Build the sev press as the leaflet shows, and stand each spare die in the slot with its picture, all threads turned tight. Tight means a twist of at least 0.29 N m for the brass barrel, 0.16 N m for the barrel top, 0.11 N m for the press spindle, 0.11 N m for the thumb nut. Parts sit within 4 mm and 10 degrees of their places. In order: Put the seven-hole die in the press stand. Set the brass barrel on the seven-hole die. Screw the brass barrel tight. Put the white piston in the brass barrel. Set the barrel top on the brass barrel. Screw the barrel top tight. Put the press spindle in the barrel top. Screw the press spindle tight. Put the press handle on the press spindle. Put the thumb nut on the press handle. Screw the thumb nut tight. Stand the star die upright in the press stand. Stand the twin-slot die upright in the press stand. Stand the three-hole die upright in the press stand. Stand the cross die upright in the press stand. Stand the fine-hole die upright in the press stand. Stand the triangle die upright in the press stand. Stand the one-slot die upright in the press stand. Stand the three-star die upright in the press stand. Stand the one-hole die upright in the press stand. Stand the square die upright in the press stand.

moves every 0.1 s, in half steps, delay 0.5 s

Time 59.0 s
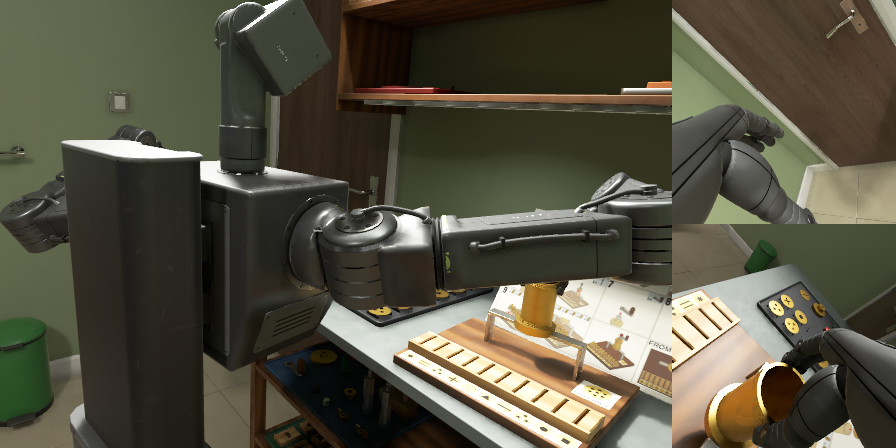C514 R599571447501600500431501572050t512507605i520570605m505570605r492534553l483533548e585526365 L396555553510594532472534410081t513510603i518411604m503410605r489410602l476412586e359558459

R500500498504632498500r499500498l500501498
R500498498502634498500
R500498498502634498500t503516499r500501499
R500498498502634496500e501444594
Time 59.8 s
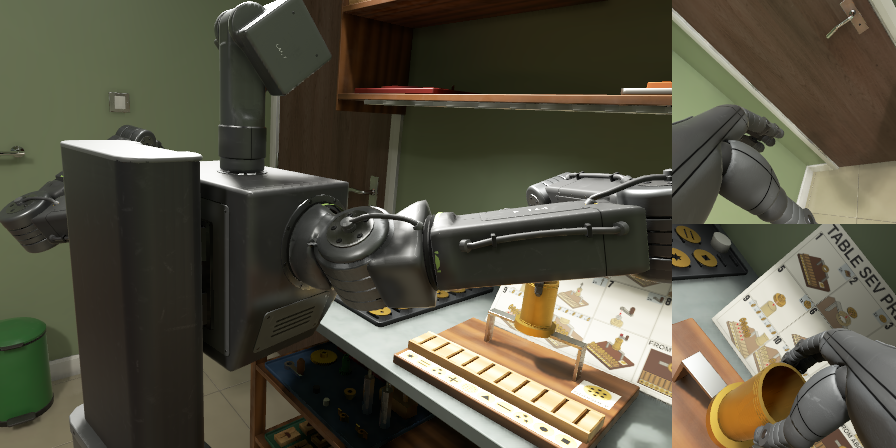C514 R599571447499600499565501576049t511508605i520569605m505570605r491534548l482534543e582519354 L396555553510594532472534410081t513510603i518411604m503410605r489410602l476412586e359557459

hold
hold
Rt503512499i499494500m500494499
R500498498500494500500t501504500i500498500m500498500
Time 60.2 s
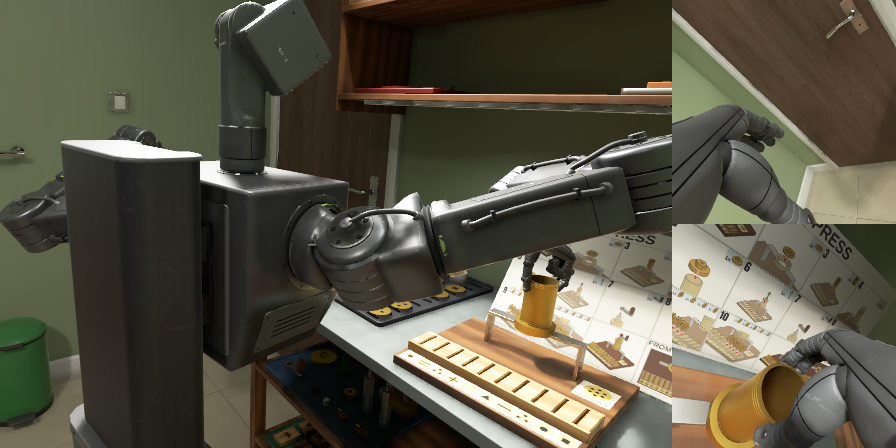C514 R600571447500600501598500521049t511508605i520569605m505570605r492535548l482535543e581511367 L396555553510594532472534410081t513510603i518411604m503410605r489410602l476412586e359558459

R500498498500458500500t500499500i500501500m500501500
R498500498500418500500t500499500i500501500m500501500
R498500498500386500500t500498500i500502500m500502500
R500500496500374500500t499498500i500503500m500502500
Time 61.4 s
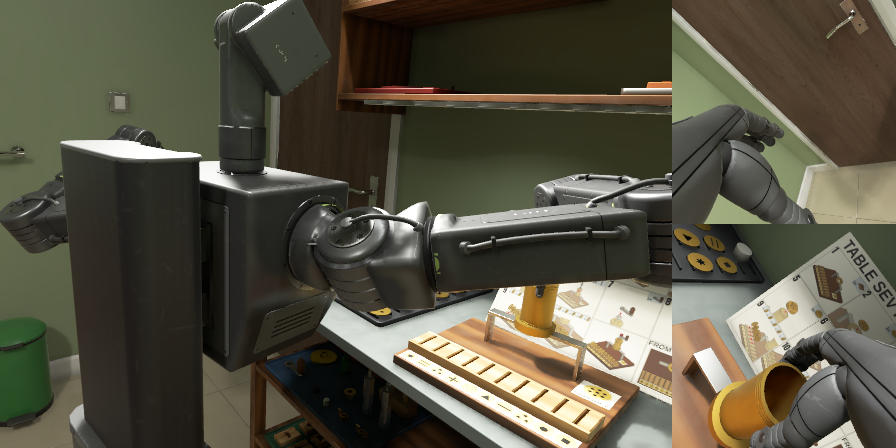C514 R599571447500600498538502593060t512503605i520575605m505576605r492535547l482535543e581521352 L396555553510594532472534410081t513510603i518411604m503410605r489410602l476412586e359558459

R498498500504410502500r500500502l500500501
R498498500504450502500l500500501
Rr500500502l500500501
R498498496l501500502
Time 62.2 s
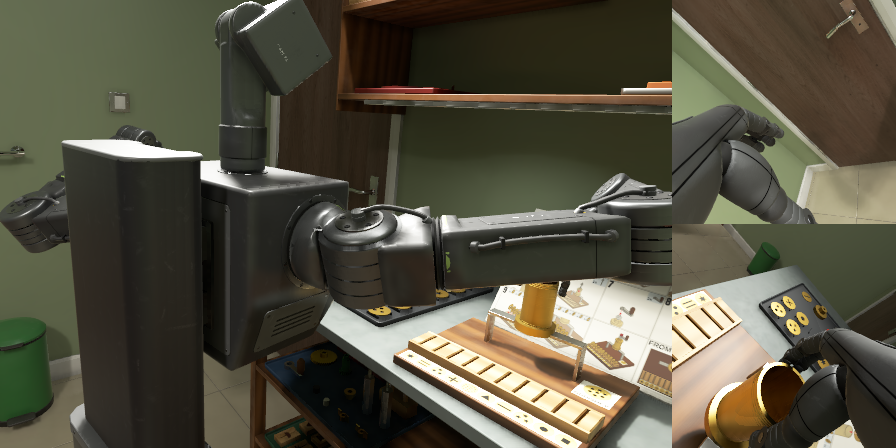C514 R599571447500600500425500566060t513503605i520576605m505576605r492534554l482533548e586526367 L396555554510594532472534410081t513510603i518411604m503410605r489410602l476412586e359558458

Ri500495500m500495500
Rt500500499i500495500m500495500
Rt500498500i500495500m500495500
Rt500502500i500499500m500499500
Rt500509500i499497500m500497499r500500499l500500499
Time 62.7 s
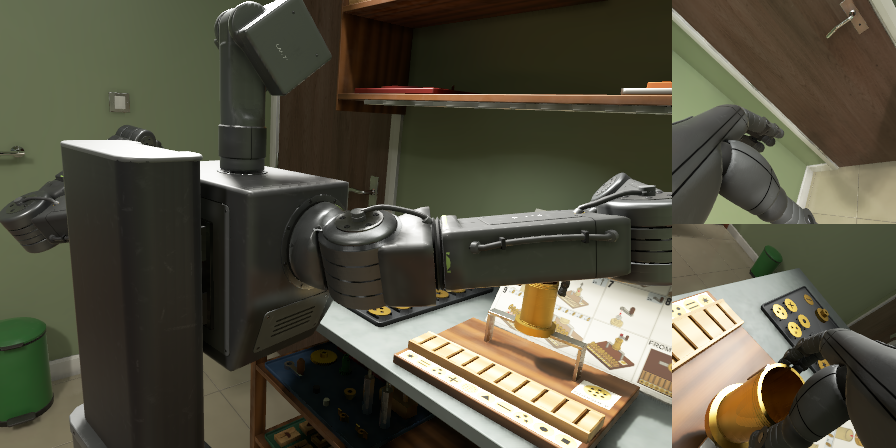C514 R599571447500600500424500565059t513504605i520575605m505575605r492534555l483533550e586526368 L396555553510594532472534410081t513510603i518411604m503410605r489410602l476412586e359558459

Rt501515500i499494500m500494499r500500497l500500498
R500500498500522500500t501515499i499493499m500493498e496492482
R500500498498562498500t501515499i499491499m500491498l500500498
R500500498498600498500r500500498l500500498
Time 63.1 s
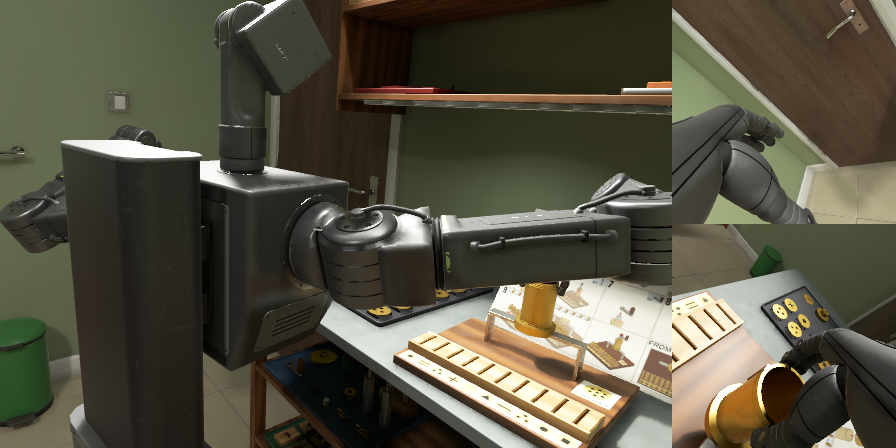C514 R599571447500600500424500565053t512504604i520570605m505570606r492534555l483533550e586526368 L396555553510594532472534410081t513510603i518411604m503410605r489410602l476412586e359558458

R500500498500620500500r499500498e482488419
R500500498502628500500r499500498l501500498
R500500498504630500500e482488443
R500500498504630500500r500500498l500501498
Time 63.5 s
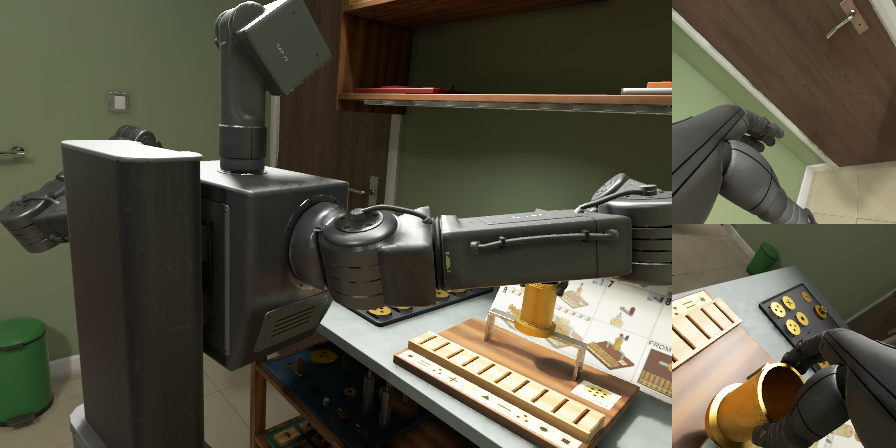C514 R599571447500600500428500570050t512507605i520570605m505570605r492534553l482533548e586526367 L396555553510594532472534410081t513510603i518411604m503410605r489410602l476412586e359558459

R500500498504630498500e495494488
R500500498504630498500
R502500498502632498500m500491499r500501498l500501499
R502498498502634498500e507460568
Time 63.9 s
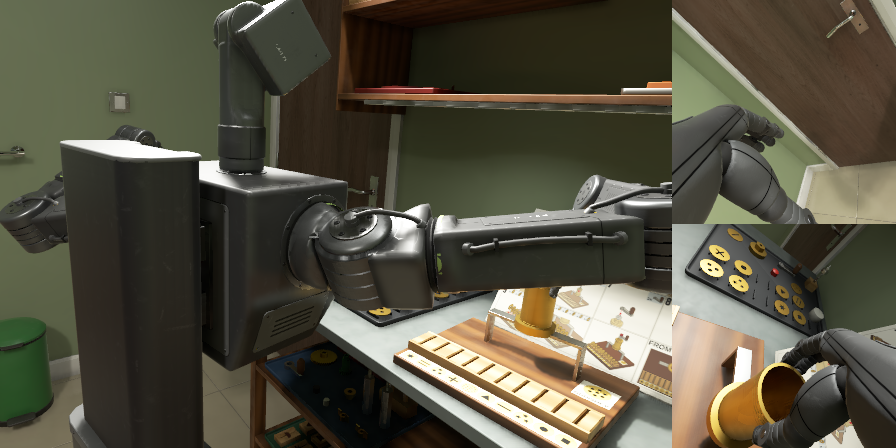C514 R599571447501600498487502599049t512507605i520569605m505569605r491534551l482533546e583524355 L396555553510594532472534410081t513510603i518411604m503410605r489410602l476412586e359558459

R502500498502634498500e503444592
R500498498502610496500e496440587
R500498496500570496500
hold
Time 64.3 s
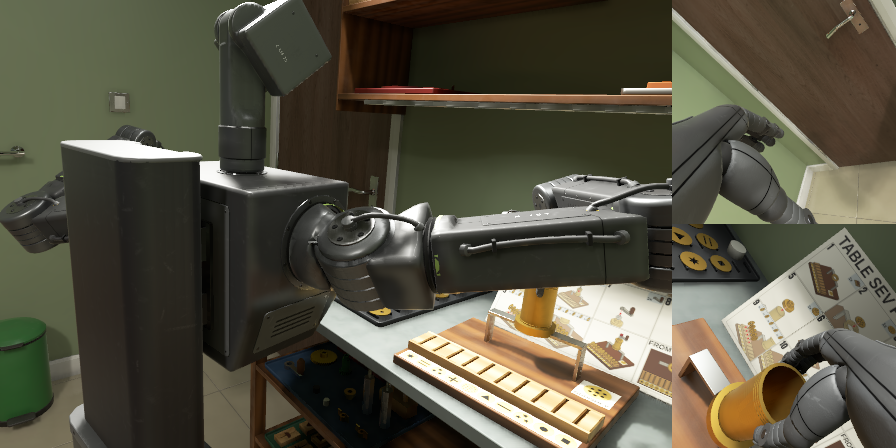C514 R599571447499600499557501582049t511507605i520570605m505570605r492534549l482534544e582522352 L396555553510594532472534410081t513510603i518411604m503410605r489410602l476412586e359558459

Rt504515499r500501499l500500499
hold
hold
Rt501511499i500493500m500494499e496490504
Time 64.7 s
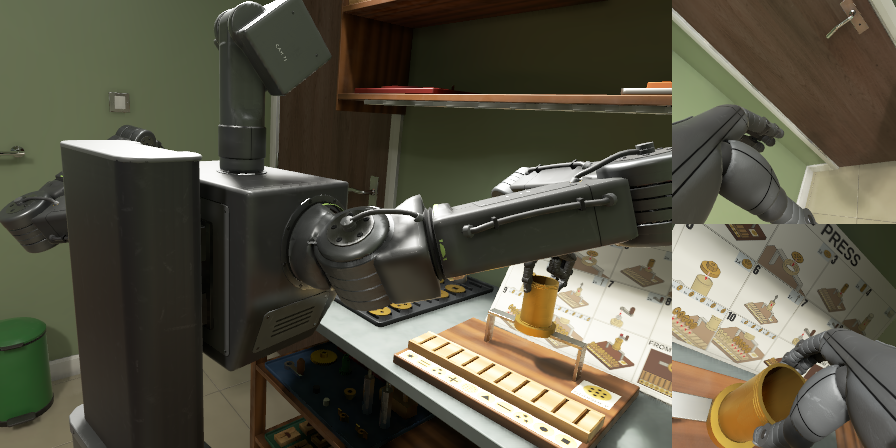C514 R600571447499600500596501526049t511507605i520569605m505569605r492535548l482535543e582515364 L396555553510594532472534410081t513510603i518411604m503410605r489410602l476412586e359557459

R500498498500494500500t500504500i500498500m500498500
R500498498500460500500t499500500i500501500m500501500e497502468
R498500498500418500500t499499500i500501500m500502500
R498500498500388500500t499498500i500502500m500502500e504560415
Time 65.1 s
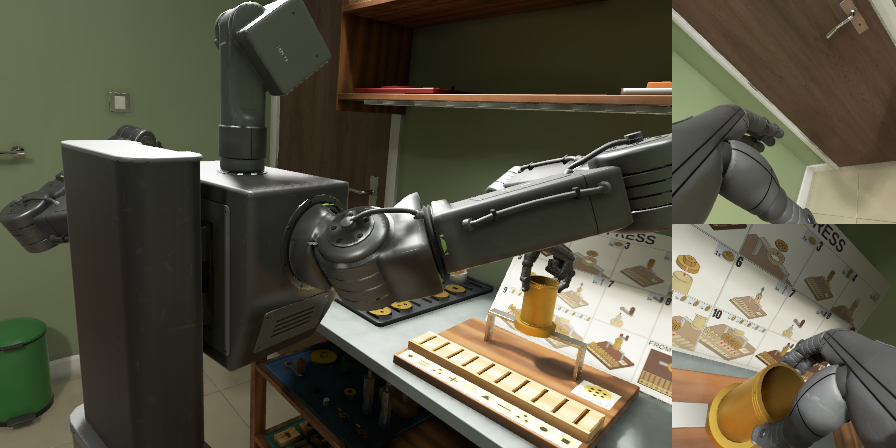C514 R600571447500600500598500518049t513507605i520569605m505569605r492536547l481535543e582512367 L396555553510594532472534410081t513510603i518411604m503410605r489410602l476412586e359558459

R498500496502376500500t500498500i500503500m500502500
R500498496502372500500t500496500i500504500m500503500
R500498496502370500500t500498500m500503500
R502498498502370500500i500503500m500503500r500500501l500500501
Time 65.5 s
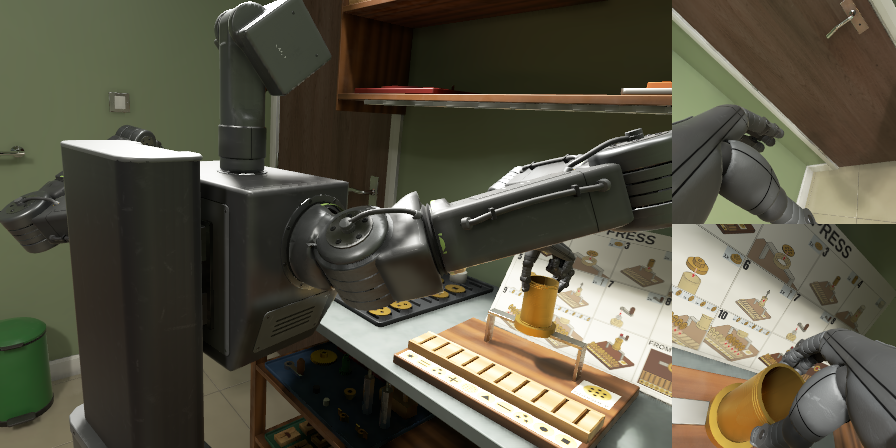C514 R600571447500600499596501529052t513506605i520571605m505571605r492536547l481535543e581511366 L396555554510594532472534410081t513510603i518411604m503410605r489410602l476412586e359558459

R502496498504370502500r500497503l500499503
R502496498504372502500r500498505l501498504
R500496498504370502500r500499503l501499504e518512557
R498498498502370502500r500500502
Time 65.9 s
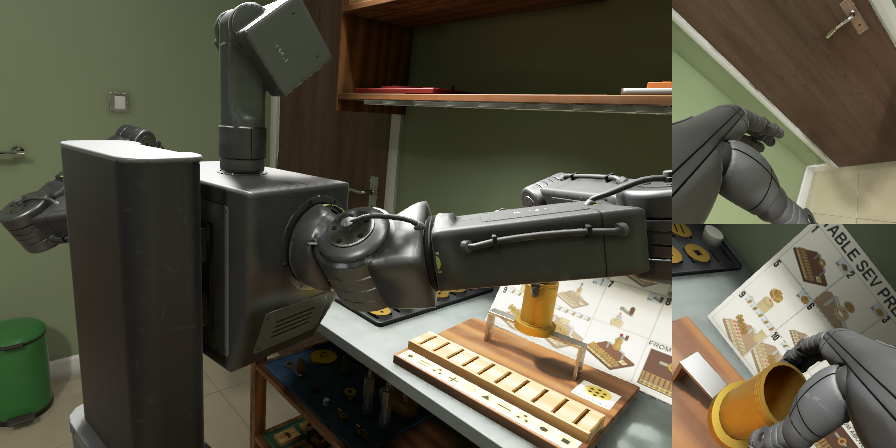C514 R599572447500600498554502584058t513503605i520574605m505574605r492536547l481535543e582520354 L396555553510594532472534410081t513510603i518411604m503410605r489410602l476412586e359558459

R498498500502376502500r500501503e517498591
R496498500502410502500l500500501
R498496500502450502500r500501503l500500501
Rr500500502l500500501
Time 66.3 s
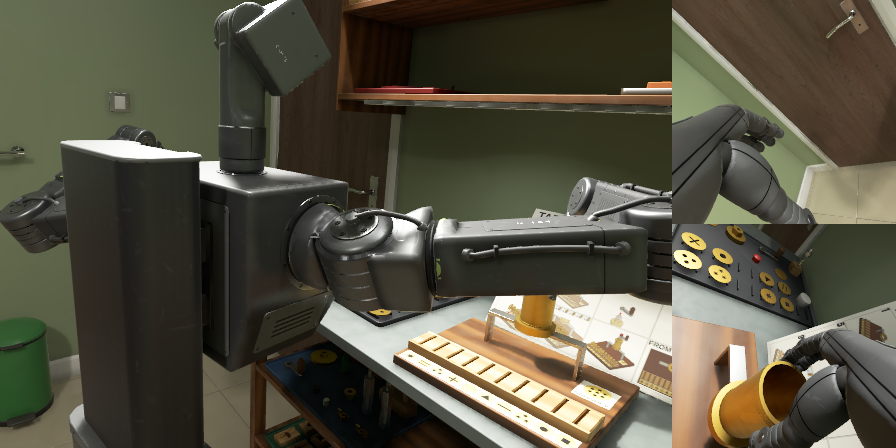C514 R600571446501600498484502599061t512503605i520576605m505576605r492533551l482533546e583526353 L396555553510594532472534410081t513510603i518411604m503410605r489410602l476412586e359558459

Rl500500501
Rl500500501
hold
Rt500504500i500495500m501495500l501499501
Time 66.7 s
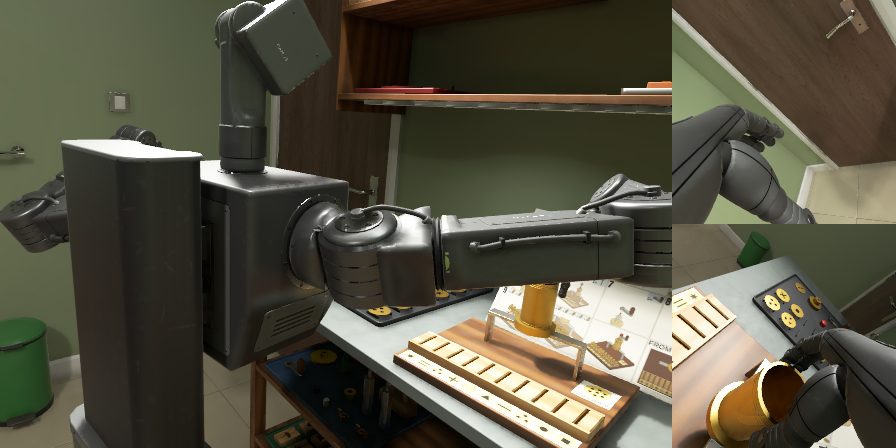C514 R599571447500600499428501570061t512502605i520576605m505576605r492534554l482533548e585526366 L396555554510594532472534410081t513510603i518411604m503410605r489410602l476412586e359557459

R498500498
Rt500504500i500495500m500495500
Rt500504500i500495500m500495500
Rt500499500i500495500m500495500
Rt500499500i499500500m500499500
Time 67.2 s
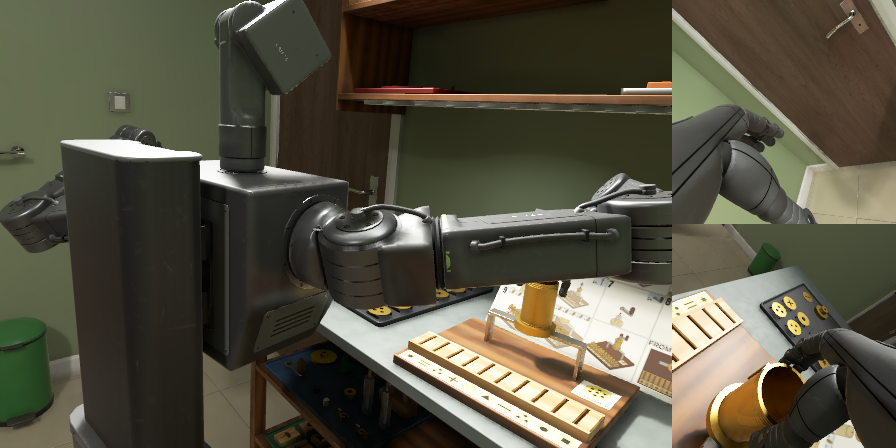C514 R599571446500600500425500567061t512502605i520576605m505576605r492534555l482533549e586526368 L396555553510594532472534410081t513510603i518411604m503410605r489410602l476412586e359557458

Rt500506500i499498500m500498499
Rt501514500i499496500m500495499r500500497l500500498
Rt501517499i500493500m500493499
Rl501500498
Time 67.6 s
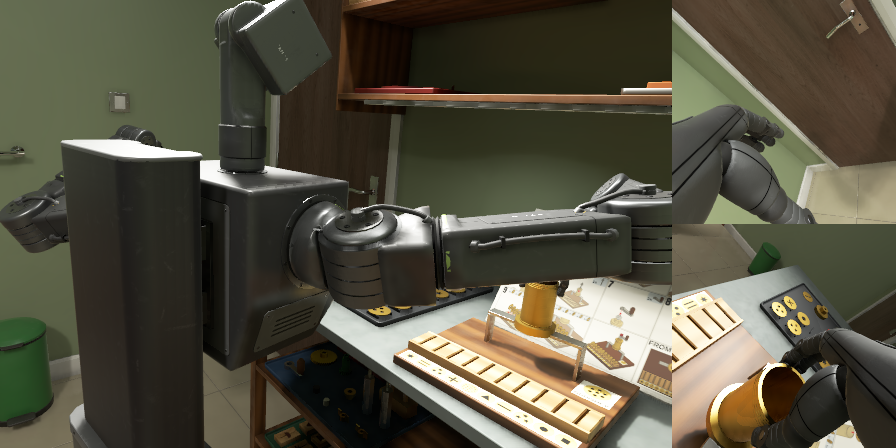C514 R599571446500600499425500567052t512506605i520570605m505571606r492534555l482532550e586526367 L396555553510594532472534410081t513510603i518411604m503410605r489410602l476412586e359557458

R500500498500522500500i500492499m500491498r500500498l501500498
R500500498500562498500i499492499r500500498
R500500498500598498500r500500498l500500498e487492427
R500500498502618498500m499492499r500500498l500500498
R500500498504626500500
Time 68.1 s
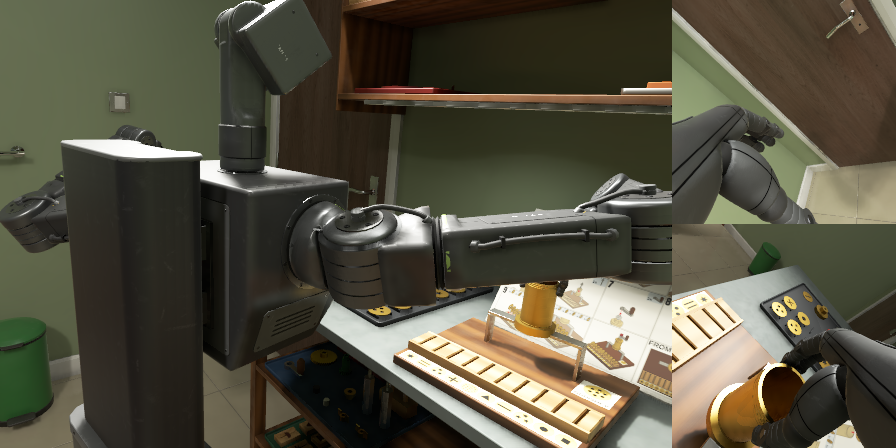C514 R599571446500600499425500567050t513507605i520570606m505570605r492534553l482533548e586526367 L396555553510594532472534410081t513510603i518411604m503410605r489410602l476412586e359557458

R500500498504628500500r500500498l500501498
R500500498504628500500
R500500500504628500500
R502500498502628500500r499501499l500501499
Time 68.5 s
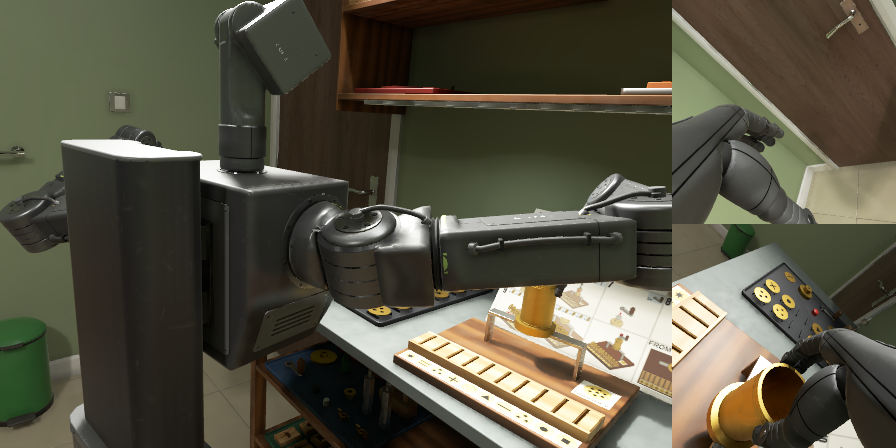C514 R599571447501600498446502584049t512507605i520569605m506570605r492534551l483533546e585526361 L396555553510594532472534410081t513510603i518411604m503410605r489410602l476412586e359557458

R502500498502628498500
R502500498502628498500
R502500498502630496500e503448588
R502500498502608496500r500501499l500501500e496442587
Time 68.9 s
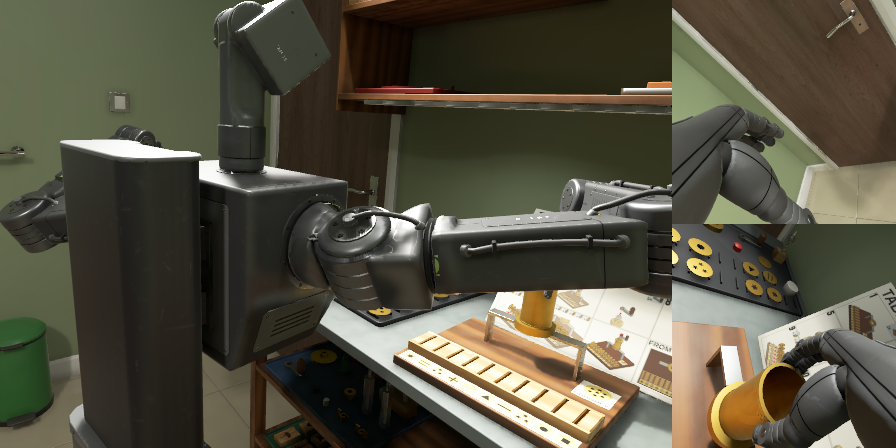C514 R599571447500600498515502599049t512508605i520570605m505570605r492534549l482533544e582523352 L396555553510594532472534410081t513510603i518411604m503410605r489410602l476412586e359557459

R502498498500570496500
hold
hold
hold
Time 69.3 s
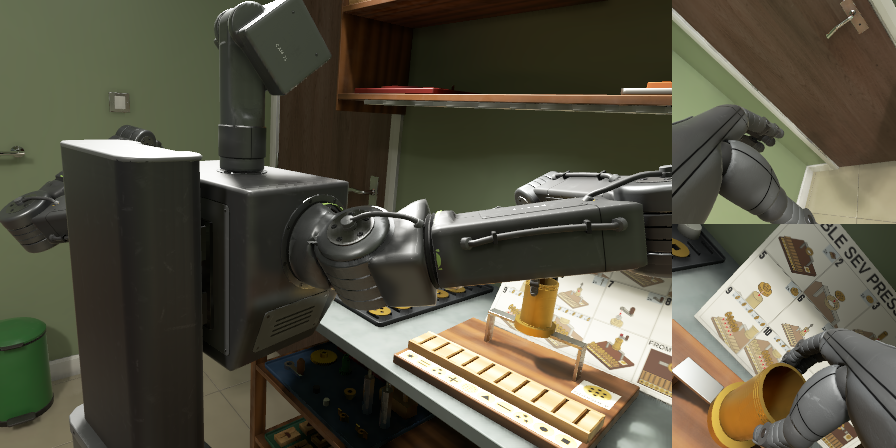C514 R599571447499600499577501564049t512508605i520570605m505570605r491535548l482534543e582519356 L396555553510594532472534410081t513510603i518411604m503410605r489410602l476412586e359557459

hold
Rt502511499i499494500m500494499
R500500496500492500500t500504500i500498500m500498500
R500500496500452500500t500499500i500501500m500501500
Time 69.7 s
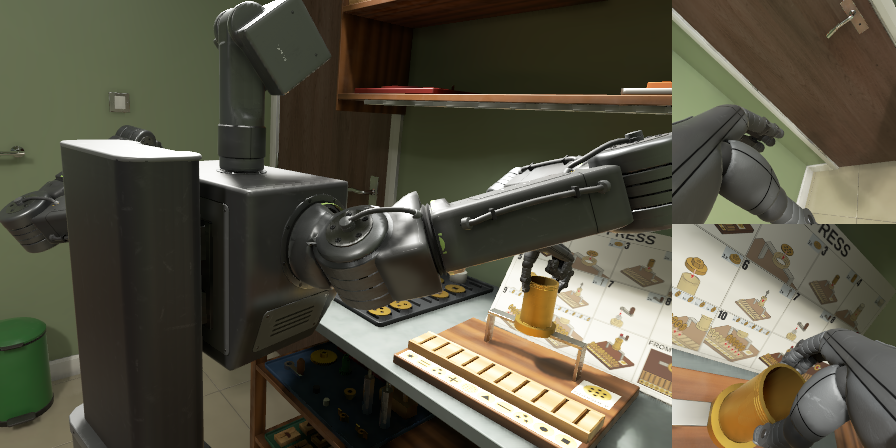C514 R600571447500600500598500521049t511508605i520569605m505570605r491536547l482535543e582512367 L396555554510594532472534410081t513510603i518411604m503410605r489410602l476412586e359557459

R498500498500406502500t500499500i500502500m500502500
R498500496500370502500t499499500i500502500m500502500
R497500494500354500500t499498500i500502500m500502500
R499498494502348500500t500497500i500503500m500503500
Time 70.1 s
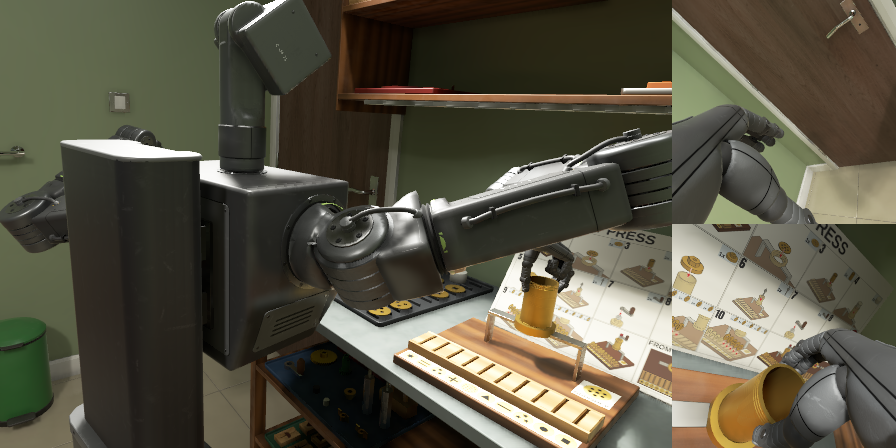C514 R600571447500600500598500520050t512507605i520569605m505570605r491536547l482535543e582511368 L396555553510594532472534410081t513510603i518411604m503410605r489410602l476412586e359557458

R500496498504348500500t500498500i500503500m500503500
R502496500504348502500
R502496500506348501500
R500496500504348504500i500501500r500499504l500500502
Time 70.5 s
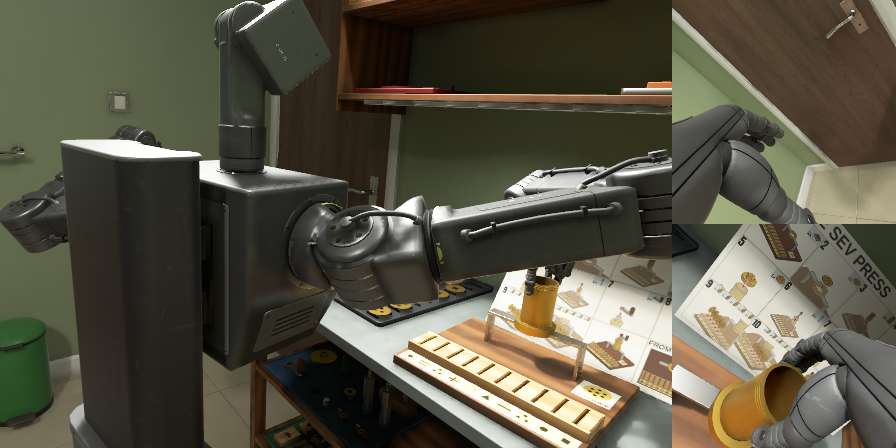C514 R599572447499600498575502566054t512505605i520572605m505573605r491536547l482535543e582516358 L396555553510594532472534410081t513510603i518411604m503410605r489410602l476412586e359557458

R498496500504356504500r500499503l500498504e519506593
R496496500504396504500r500499506l501497504
R496496500504442504500t501500500l501499504
R496496498502478502500r500499504l500500503
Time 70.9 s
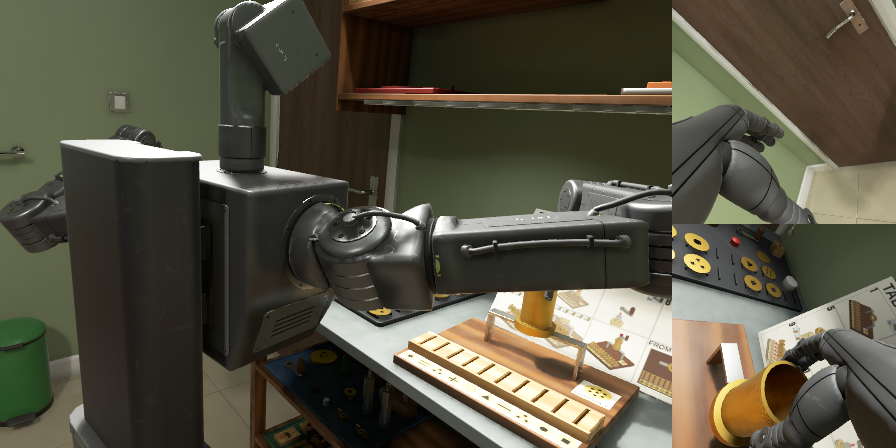C514 R599572446501600497498503600060t512503605i520575605m505576605r491536547l482535543e582524352 L396555553510594532472534410081t513510603i518411604m503410605r489410602l476412586e359557459

Rr500500502l500500501
Rl500500501
Rr500500501
Rt500504500i500495500m500495500
